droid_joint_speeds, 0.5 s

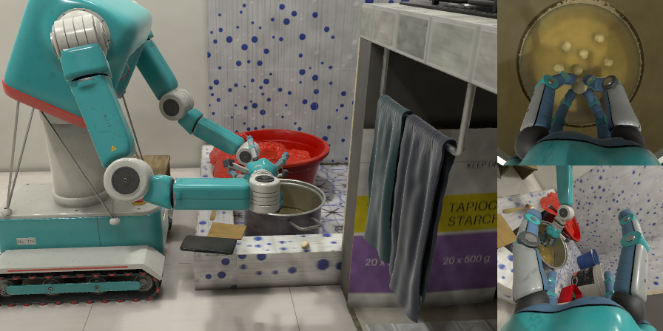R joints 37 25 7 75 108 -89 -21, 517 -198 405, 4 100 -7, 94 -1 33, 126, tips 0 -73 123, 72 0 123, 0 72 123, -72 0 123. L joints 53 -3 -4 40 -2 -40 137, 598 108 122, 41 -14 -90, 38 -87 30, 19, tips 0 15 124, 18 0 123, 0 -17 123, -16 0 123. Torso joints 24. Camera 413 -1346 859, 6 93 -37, 100 -7 0

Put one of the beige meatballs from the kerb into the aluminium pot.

[0.00, 0.00, 0.00, 0.00, 0.00, 0.00, 0.00, 0.00, 0.000, 0.000, 0.000, 0.000, 0.000, 0.000, 0.000, 0.000, 0.000, 0.000, 0.000, 0.000, 0.24, 0.00, 0.04, -0.56, 0.03, 0.32, 0.01, 0.79, 0.000, 0.019, 0.004, 0.020, 0.000, 0.004, 0.000, -0.017, 0.003, -0.017, 0.000, 0.003, 0.000]
